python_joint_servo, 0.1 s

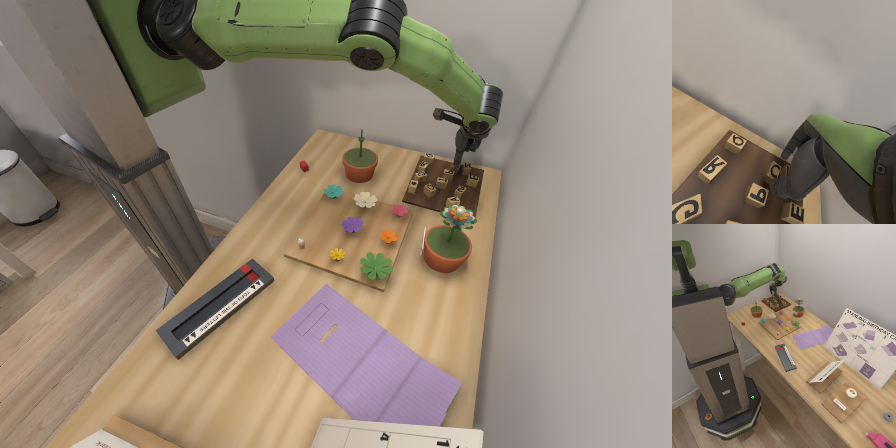R joints -51 106 60 35 100, 442 -627 58, 1 1 -100, 99 14 1, 19, tips 15 23 125, 15 71 125, 6 44 74, -10 40 66. Torso joints 628. Base. Camera -318 -768 565, 55 39 -74, 58 -81 -1
arm.servo_j([-0.896, 1.843, 1.049, 0.614, 1.737])
arm.gripper.move(0.019)
arm.move_thumb(0.015, 0.023, 0.125)
arm.move_index(0.015, 0.071, 0.125)
arm.move_middle(0.006, 0.044, 0.074)
arm.move_ring(-0.010, 0.040, 0.066)
torso.move(0.628)
base.move(0.000, 0.000, 0.000)

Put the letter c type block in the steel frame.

arm.servo_j([-0.893, 1.842, 1.049, 0.615, 1.736])
arm.move_middle(0.006, 0.044, 0.075)
torso.move(0.624)
